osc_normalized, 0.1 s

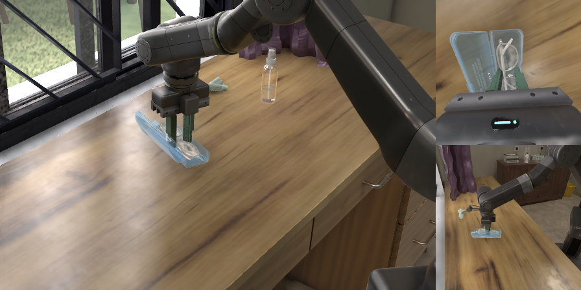R 415 -584 25, 0 0 -100, -91 -42 0, 26. Camera 588 720 768, -17 -85 -50, -99 17 4

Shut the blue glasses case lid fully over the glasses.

[-0.001, 0.006, 0.031, 0.000, 0.000, 0.000, 0.52]
